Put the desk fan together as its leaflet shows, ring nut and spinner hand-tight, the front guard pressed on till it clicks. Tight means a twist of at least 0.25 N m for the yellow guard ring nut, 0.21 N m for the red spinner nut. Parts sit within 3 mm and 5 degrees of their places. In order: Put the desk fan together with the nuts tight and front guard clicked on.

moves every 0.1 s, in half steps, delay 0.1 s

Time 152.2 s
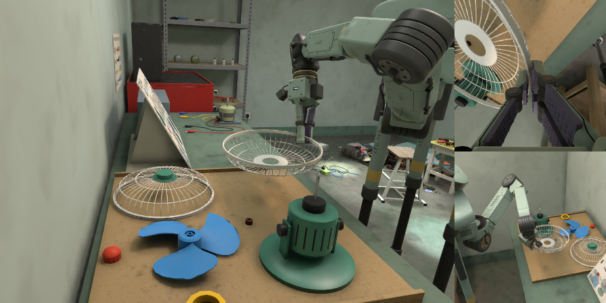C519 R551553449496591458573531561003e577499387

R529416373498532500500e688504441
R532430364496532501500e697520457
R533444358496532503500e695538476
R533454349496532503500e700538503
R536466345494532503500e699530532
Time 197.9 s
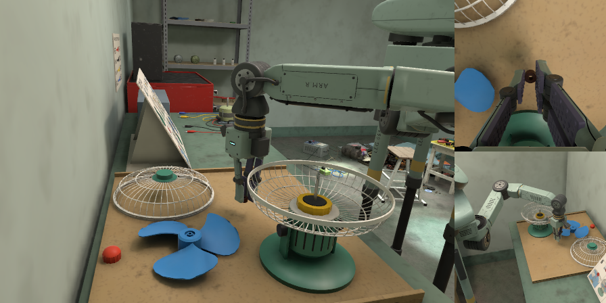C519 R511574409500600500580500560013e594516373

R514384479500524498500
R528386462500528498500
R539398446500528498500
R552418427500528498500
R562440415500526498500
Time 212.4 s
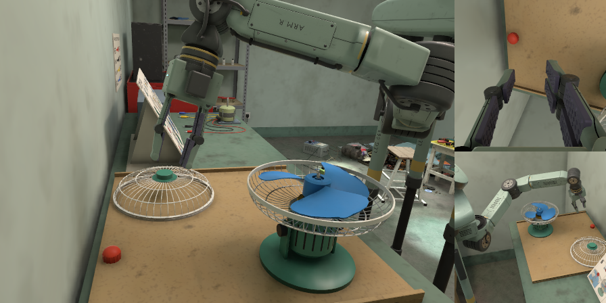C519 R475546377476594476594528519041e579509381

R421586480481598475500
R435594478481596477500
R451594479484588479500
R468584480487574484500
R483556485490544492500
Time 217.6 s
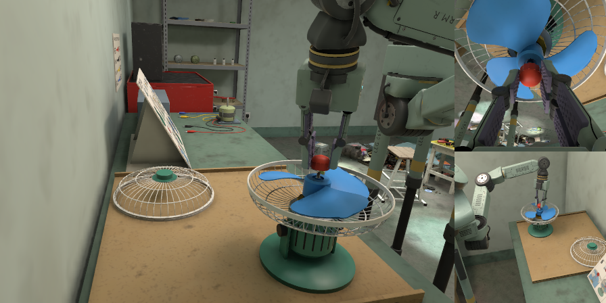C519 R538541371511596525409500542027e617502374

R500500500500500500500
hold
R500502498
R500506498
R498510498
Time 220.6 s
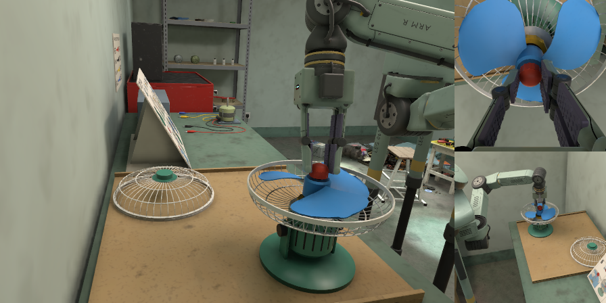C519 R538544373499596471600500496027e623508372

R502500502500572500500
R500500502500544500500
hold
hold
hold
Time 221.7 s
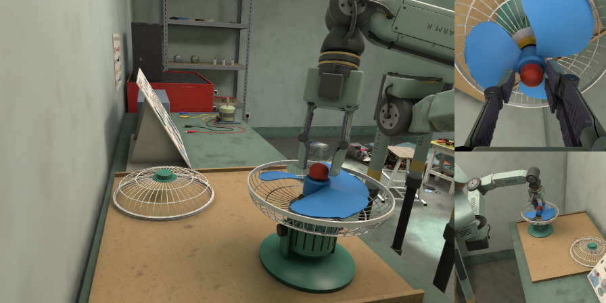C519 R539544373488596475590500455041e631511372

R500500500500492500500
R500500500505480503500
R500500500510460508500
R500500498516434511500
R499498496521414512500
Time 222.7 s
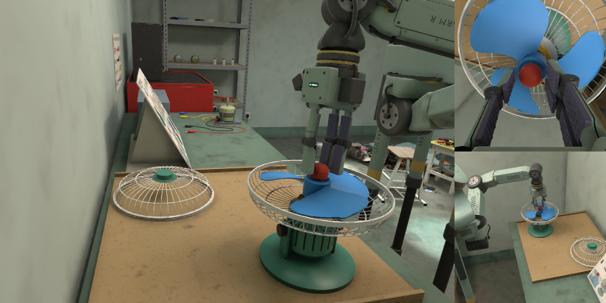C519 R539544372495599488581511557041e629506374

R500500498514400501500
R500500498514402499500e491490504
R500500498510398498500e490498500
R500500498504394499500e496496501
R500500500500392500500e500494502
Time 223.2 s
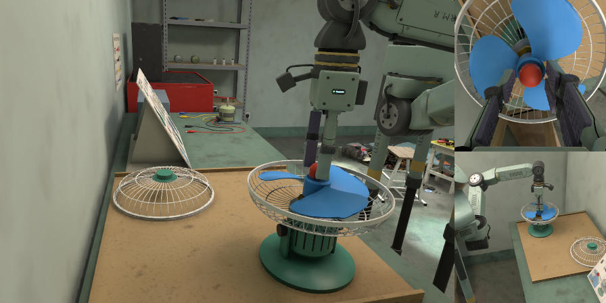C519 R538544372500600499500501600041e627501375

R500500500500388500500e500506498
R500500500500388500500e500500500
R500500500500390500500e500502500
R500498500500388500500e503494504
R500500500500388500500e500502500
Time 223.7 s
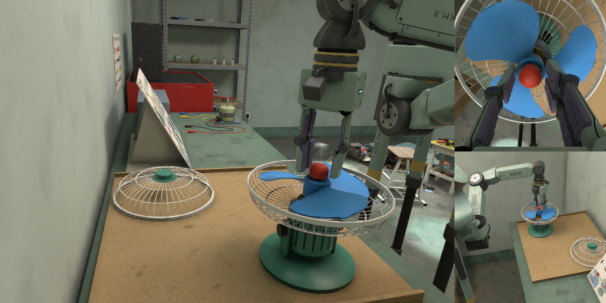C519 R538544372500600500414500551041e627501375

R500500500500390500500e500500500
R500502500500386500500e499506496
R500500500500390500500e500496502
R500500500500388500500e500500500
R500500500500398500500e500496502
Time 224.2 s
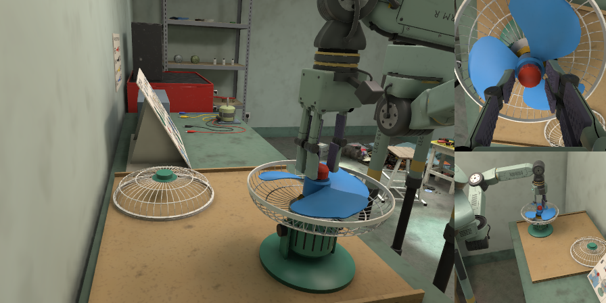C519 R538544372500600500413500450041e627501375

R500500500500416500500
R500500500500444500474
R500500500500474500500
hold
R500500500
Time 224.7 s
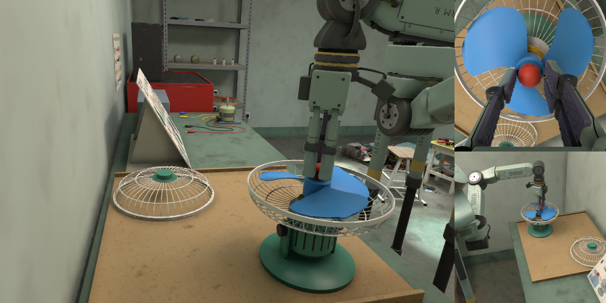C519 R538544372500600500461500408035e627498377

hold
hold
hold
hold
R500500498500528500500
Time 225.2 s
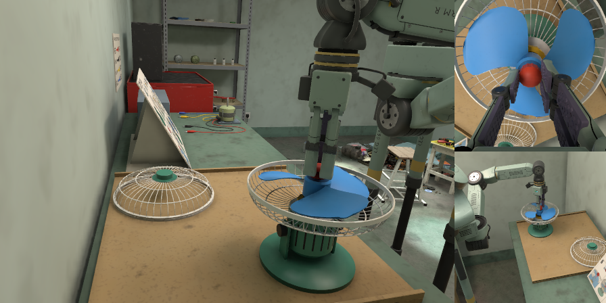C519 R538544372500600500461500408027e627498377

R500500498500574500500
R500500498500606500500
R500500498500616500500e490546478
R500500498500618500500
R500500498500620500500
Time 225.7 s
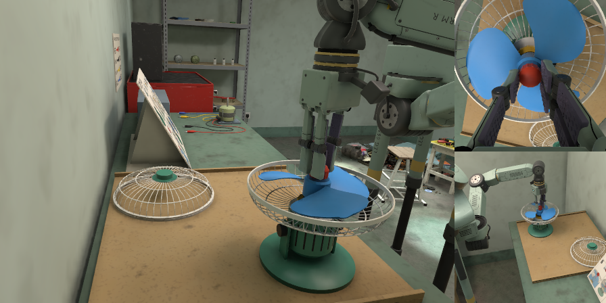C519 R538544372500600500412500453027e626505373

R500500498500618500500e495510497
R500500498500616500500
R500500498500616500500e500502500
R500500498500616500500e498498500
R500500498500616500500e500494502
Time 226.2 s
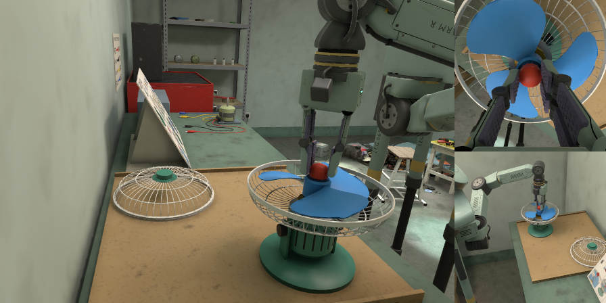C519 R538544372500600500419500558027e625510372

R500500498500620500500e498502498
R500500498500618500500e500496502
R500498500500618500500e498500500
R500498500500614500500e500494502
R500498500500616500500e500500500
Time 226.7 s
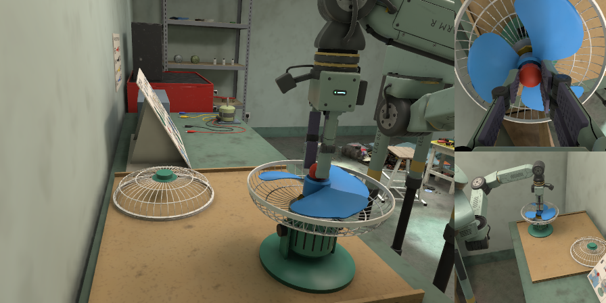C519 R538544372500600500515500599027e625510372

R500498498500616500500e498502498
R500498498500616500500e498498500
R500498500500618500500e500496502
R500498500500618500500e500500500
R500498500500618500500e500498500
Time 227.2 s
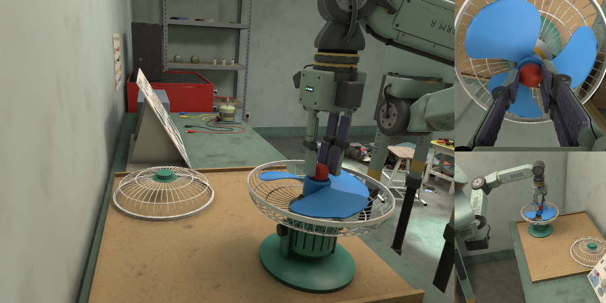C519 R538544372500600500595500532027e625510372

R500498498500618500500e500498500
R500498498500614500500e500496502
R500498498500614500500e500496502
R500498498500616500500
R500498498500618500500
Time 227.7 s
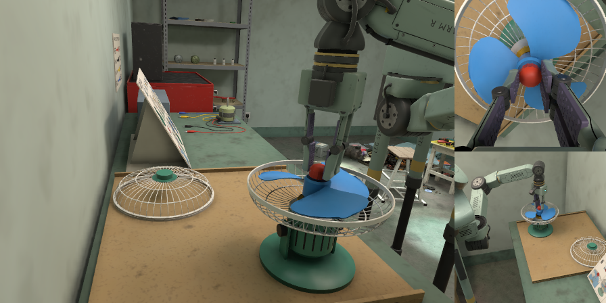C519 R538544372500600500572500431027e625509372

R500498498500592500500
R500498498500544500500
R500498498500512500500
hold
hold
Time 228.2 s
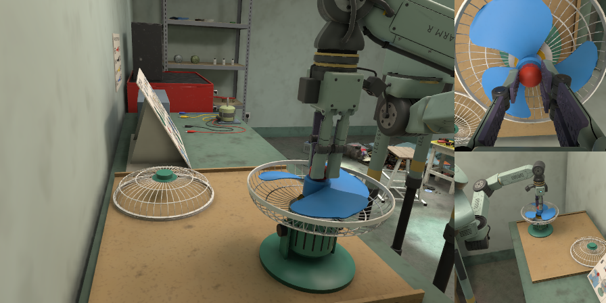C519 R538544372500600500516500401027e623515370

R500498498500498500513
hold
hold
hold
hold
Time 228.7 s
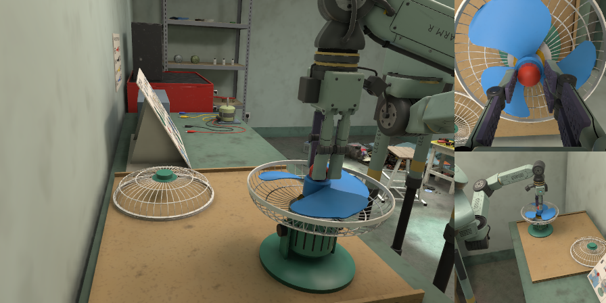C519 R538544371500600500516500401040e623514370

hold
R500500502500476500500
R500500502500430500500
R500500500500398500500e512466512
R500500498500390500500
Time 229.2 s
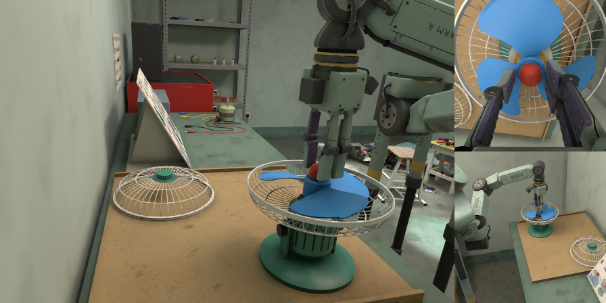C519 R538544372500600500548500412040e624513370

R500500500500388500500
R500500500500388500500
R500498500498388500500e512458520
R500498500498386500500e508474513
R500500500500390502500e505490505
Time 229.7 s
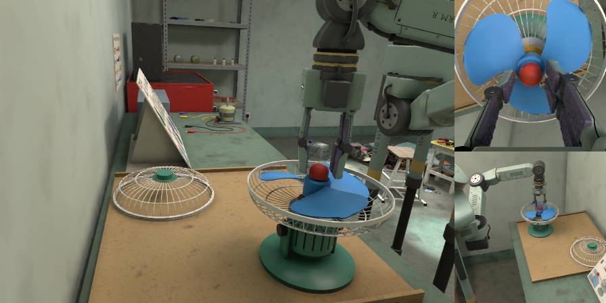C519 R538544372501600499600499500040e626502375

R500500500500390502500e502500500
R502500500500390500500e502498502
R500500500500386500500e500504498
R500500500500388500500e500496502
R500500500500388500500e500502498
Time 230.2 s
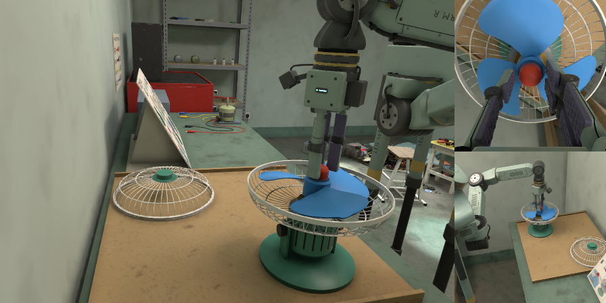C519 R538544372500600500550500587040e627501375

R500500500500390500500e500500500
R500500500500386500500e500506498
R500500500500386500500e500498502
R500500500500390500500e500500500
R500498500500388500500e500504498
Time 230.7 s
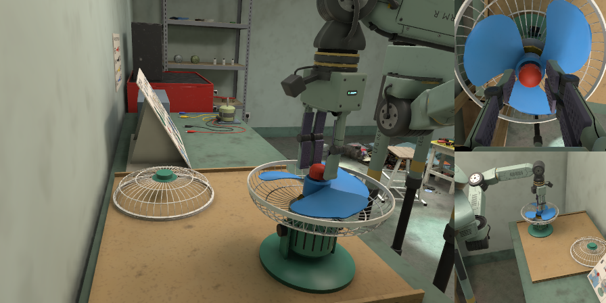C519 R538544372500600500450500586040e627501375

R500500500500388500500e500502498
R500500500500388500500e500498500
R500500500500388500500e500496502
R500500500500388500500e500498502
R500500500500390500500e500496502
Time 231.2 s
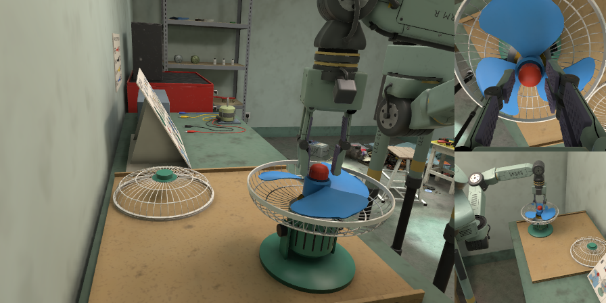C519 R538544372500600500400500499040e627501375

R500500500500388500500e497506496
R500500500500390500500e500498500
R500500500500400500500
R502500500500422500500
R500500500500448500474
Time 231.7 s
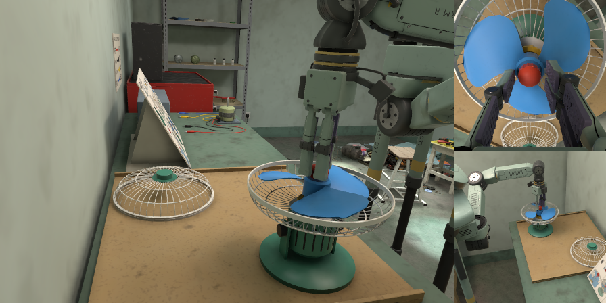C519 R538544372500600500445500416040e627499376

R500500500500478500500
hold
R500500500
R498500498500500500500
hold
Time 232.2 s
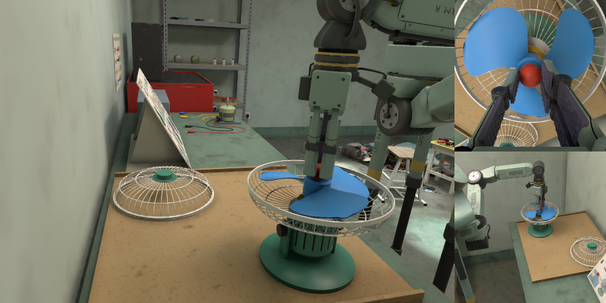C519 R539544372500600500459500409028e628496378

hold
hold
R500500498500526500500
R498500498500574500500e495534483
R498500498500606500500
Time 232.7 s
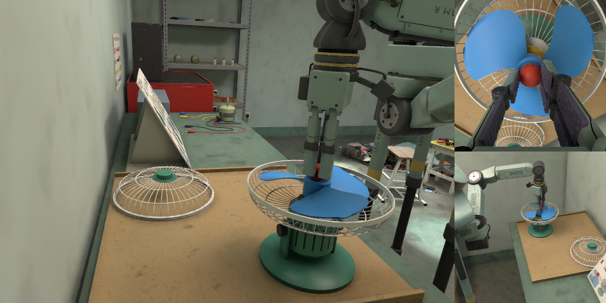C519 R539544372500600500447500415028e627497377

R498500498500618502500
R498500498500616502500
R498500498500618500500
R498498500500620500500e492526489
R498498500500618500500e497512494
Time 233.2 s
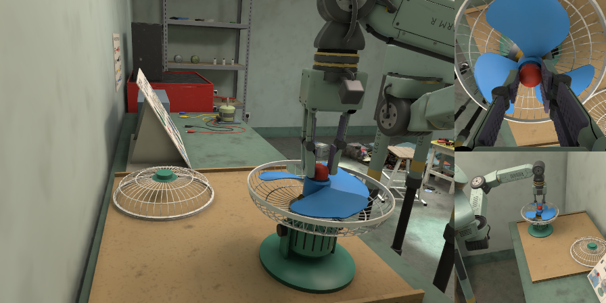C519 R539544372500600500400500508027e625508372

R498498500500616500500e500500500
R500498500502616500500e500500500
R500498500502616500500e497510496
R500498500500618500500e500500500
R500498500500618500500e500500500
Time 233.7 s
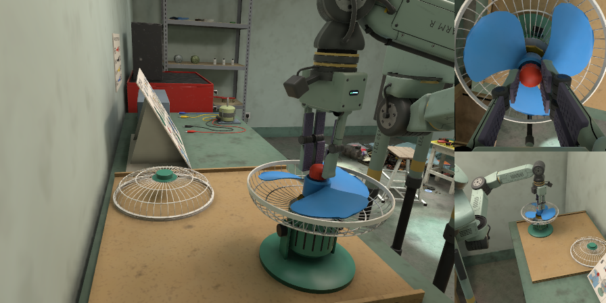C519 R538544372500600500462500592027e625510371

R500498500500616500500e502496502
R500498500502616500500e500500500
R500498500502618500500e500496502
R500498500502616500500e500500500
R500498500502618500500e500496502
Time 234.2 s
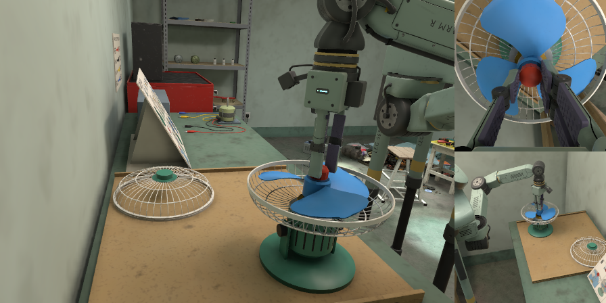C519 R538544372500600499565500576027e625509372

R500498500500616500500
R500498500500614500500e498498500
R500498498500618500500
R500498498500618500500e498494502
R500498498500620500500e498498500
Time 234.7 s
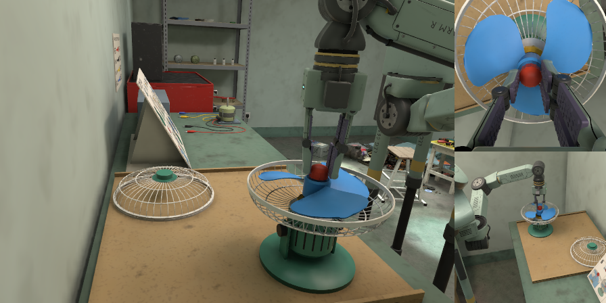C519 R538544372500600500597500477027e625511371

R500498498498618500500e501490504
R500498498498616500500e498498500
R500498498498616500500
R500498498498590500500
R500498498498544500500
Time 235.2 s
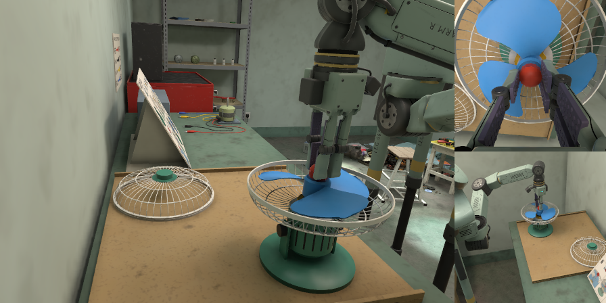C519 R538544372500600500526500403027e624512371

hold
hold
R500498498498500500513
hold
hold
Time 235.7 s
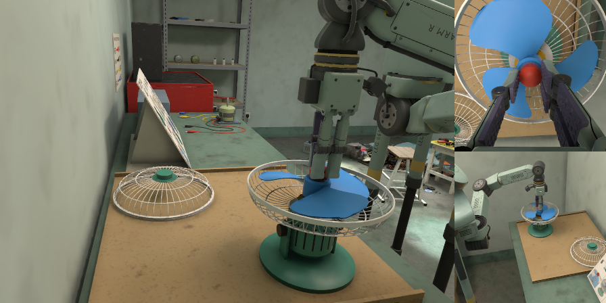C519 R538544372500600500515500401029e624514370

hold
hold
hold
R500500500500492500500
R500500500500454500500
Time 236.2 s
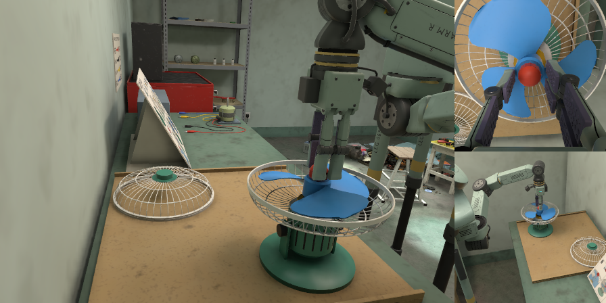C519 R538544372500600500516500401041e624513370

R500500500500410500500
R500500500500390500500e511462514
R500498500500390500500
R500498500500390502500
R500500500500388502500
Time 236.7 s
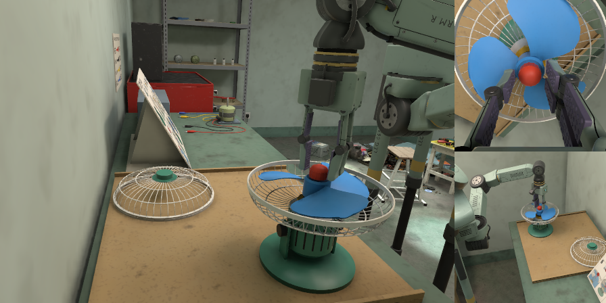C519 R538544372500600500585499448041e625506373

R500500500500388500500e506480509
R500500500500386500500
R500500500500388502500e502498502
R502500500500388500500e502502500
R500502500500386500500e497508496
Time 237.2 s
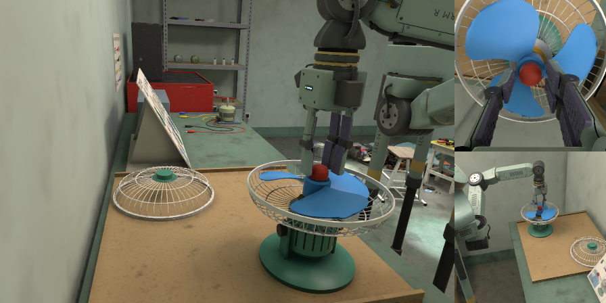C519 R538544372500600500587500549041e627500376

R498498500500388500500e500496502
R500500500500386500500e500502498
R502500500500388500500e498502498
R500500500500388500500e500504498
R500500500500386500500e500496502
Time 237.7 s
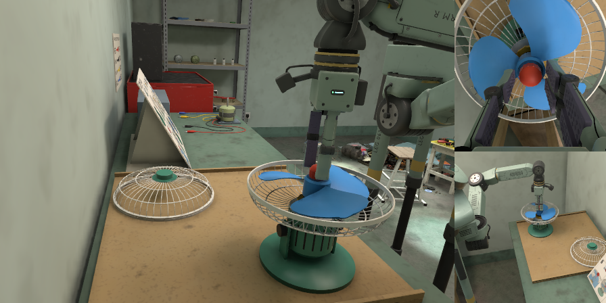C519 R538544372500600500501500600041e627501375

R500500500500388500500e500500500
R500500500500388500500e500506498
R500500500500388500500e500500500
R500500500500388500500e500498500
R500500500500386500500e500496502
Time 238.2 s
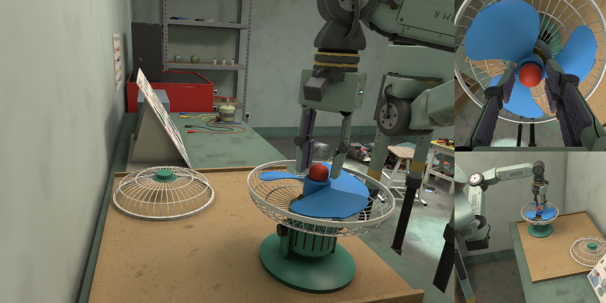C519 R538544372500600500413500549041e627501375

R500500500500390500500e498506498
R500500500500386500500e498496502
R500500500500388500500e498500498
R500498500500386500500e500494502
R500500500500390500500
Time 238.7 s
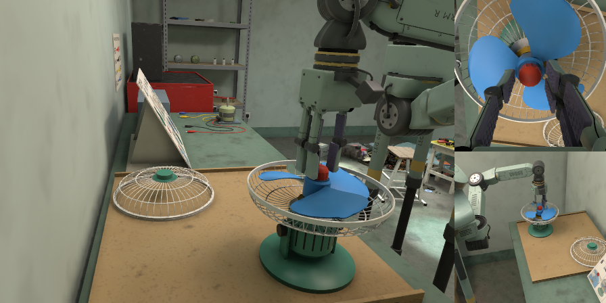C519 R538544372500600500414500449041e627501375

R500500500500410500500e500496502
R500500500500436500474
R500502500500466500500
R500500500500488500500
hold
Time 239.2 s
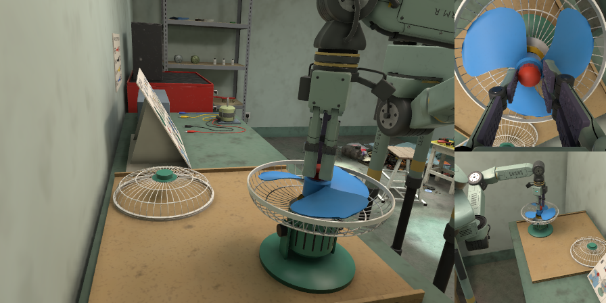C519 R538544372500600500459500409030e627499376

R498498498500500500500
hold
R498498498500508500500e497510494
R498498498500550500500
R498498498500594500500
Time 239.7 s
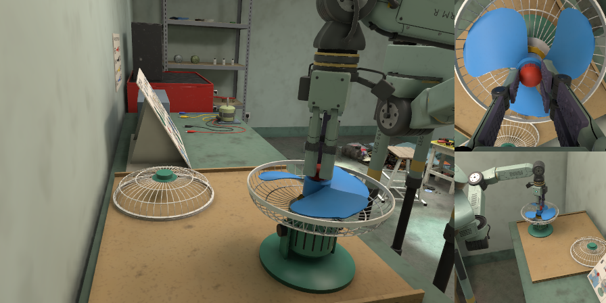C519 R539544372500600500454500411028e627500376

R498498498500614502500
R498498498500620502500
R498498498500616500500
R498498500500618500500e495514495
R498498500500620500500e498506498
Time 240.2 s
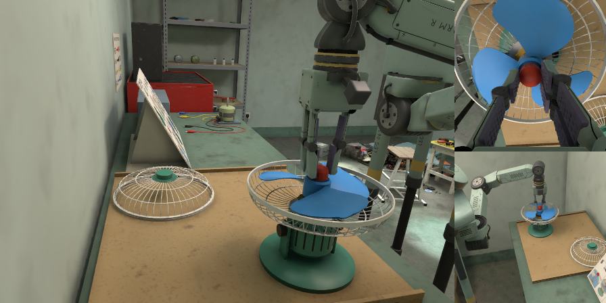C519 R539544372500600500400500496028e625509372

R498498500500618500500e500500500
R498498500500616500500
R500498500500618500500e500498500
R500498500502616500500e500500500
R500498500500618500500e501492504
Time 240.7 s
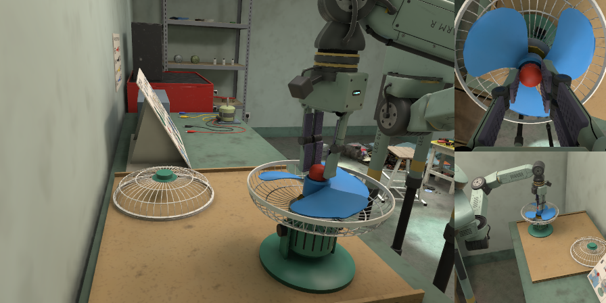C519 R538544372500600500452500588028e625510371

R500498500500616500500e498500500
R500498500500616500500e500494502
R500498500500616500500
R500498500500616500500e500494502
R500498500500616500500e498494502
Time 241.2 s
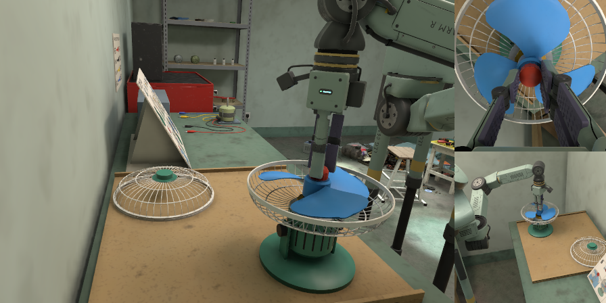C519 R538544372500600500556500583028e625510371

R500498500500618500500e498498500
R500498500500616500500e498502498
R500498500500616500500e498498500
R500498498500616500500e498500500
R500498498500616500500e500494502
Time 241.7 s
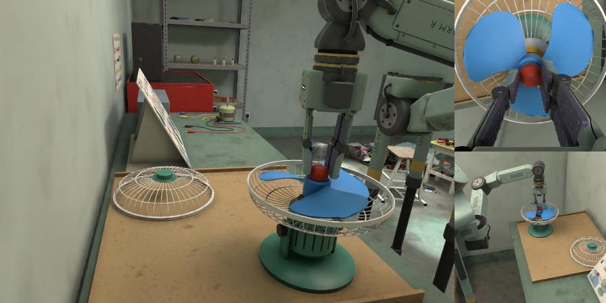C519 R538544372500600500599500488028e625510371

R500498498500616500500e498498500
R500498498500616500500
R500496498500618500500e496506499
R500496498498610500500e500496502
R500496498498568500500
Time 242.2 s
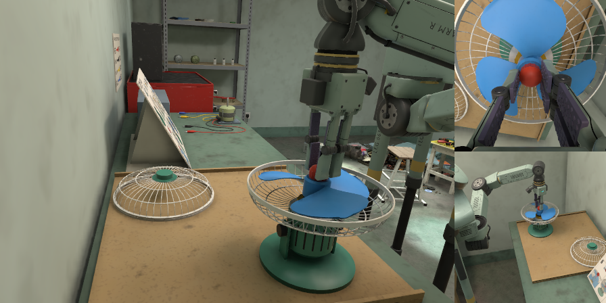C519 R538544372500600500535500406028e624511371

R500496498498524500500
hold
hold
R500496498498500500513
hold
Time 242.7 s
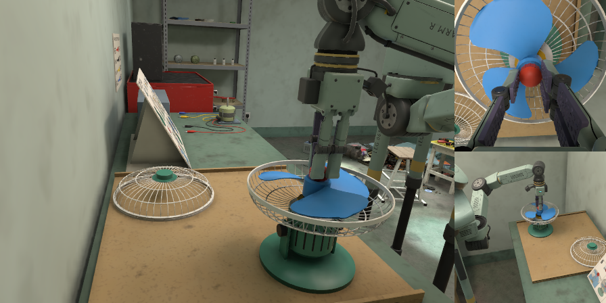C519 R538544372500600500515500401028e624512371

hold
R498500500500498500500
hold
hold
R502500500500492500500
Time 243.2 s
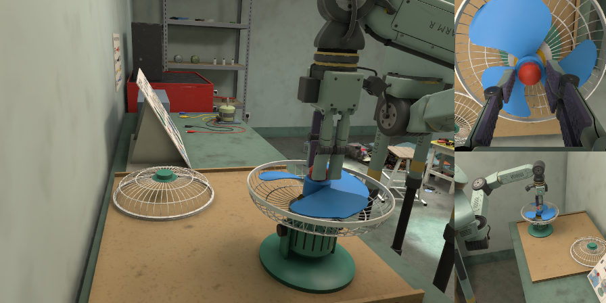C519 R538544372500600500515500401041e624511371

R502500500500454500500
R500500500500412500500
R500500500500390500500e511460516
R500500500500388500500
R500498500500386500500
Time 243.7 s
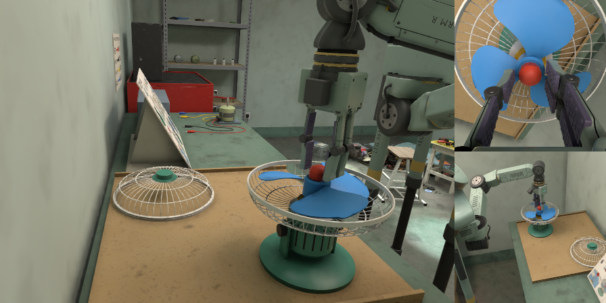C519 R538544372500600500573500431041e626506373

R500500500500386500500e505484507
R500500500500388500500
R500500500500388500500e502500500
R500498500498388500500e502504498
R500502500500386500500e501510496
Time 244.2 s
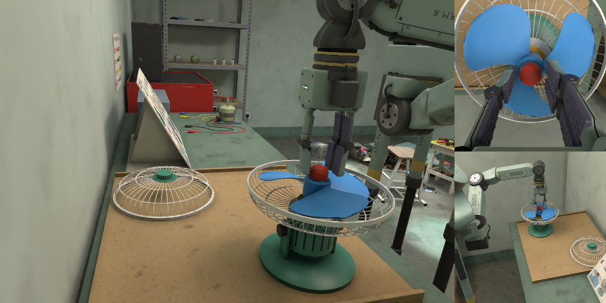C519 R538544372500600500595500530041e627501375

R500500500500386500500e503496504
R500500500500386500500e498500500
R500498500500388500500e500504498
R500500500500386500500e504502499
R500500500500388500500e502498502
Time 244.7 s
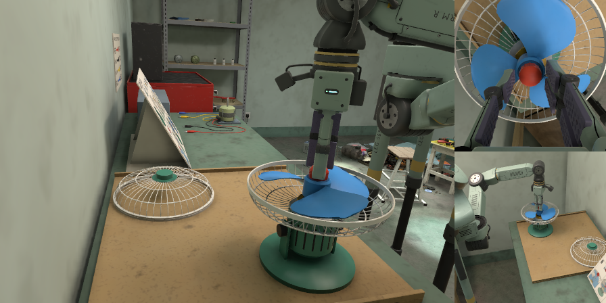C519 R538544372500600500520500598041e627501375

R500500500500386500500e500496502
R500500500500386500500e500504498
R500500500500386500500e500498500
R500500500500384500500e500502498
R502500500500386498500e500498502
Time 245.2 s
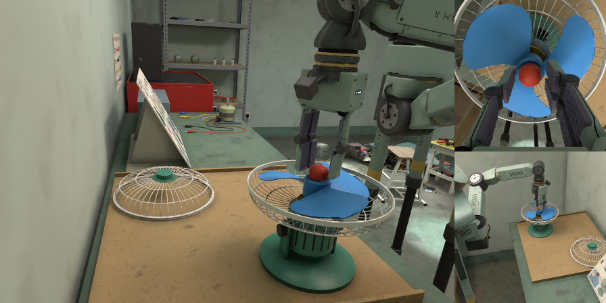C519 R538544372500600500423500564041e627501375

R500500500500388500500e498504498
R500500500500388500500e500496502
R500500500500388500500e500500500
R500500500500386500500e498500500
R500500500500386500500e498504498
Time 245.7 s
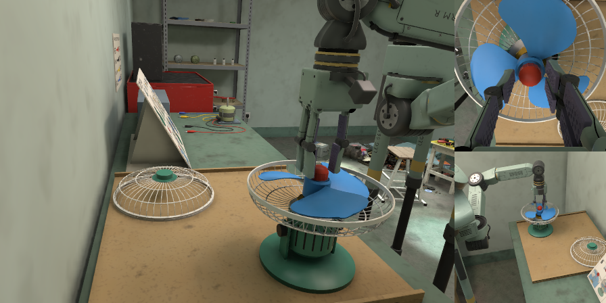C519 R538544372500600500406500465041e627501375

R500500500500390500500
R500500500500412500500
R500500500500434500474e502478510
R500500500500464500500
hold
